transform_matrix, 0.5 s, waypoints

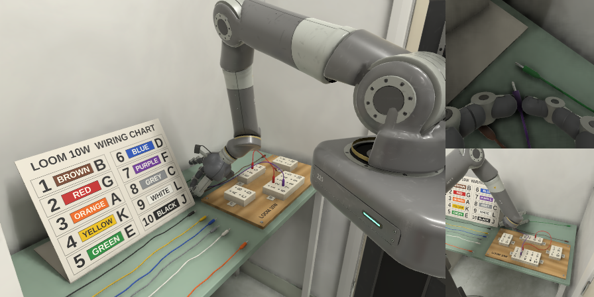R 290 -585 9, 61 -31 -72, -33 -94 13, 5, tips 0 -16 157, 30 124 157, 0 13 160, -30 123 159. Base. Camera 464 377 562, -27 -88 -38, -96 29 1
matrix: 0.717 -0.329 0.614 0.290 -0.160 -0.936 -0.315 -0.585 0.678 0.127 -0.724 0.009; gripper: 0.005; thumb: 0.000 -0.016 0.157; index: 0.030 0.124 0.157; middle: 0.000 0.013 0.160; ring: -0.030 0.123 0.159
base: 0.000 0.000 0.000

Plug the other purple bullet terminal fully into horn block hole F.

matrix: 0.716 -0.329 0.616 0.290 -0.163 -0.936 -0.311 -0.586 0.679 0.123 -0.724 0.006; gripper: 0.000; thumb: 0.000 -0.010 0.156; index: 0.030 0.118 0.162; middle: 0.000 0.003 0.157; ring: -0.030 0.121 0.161
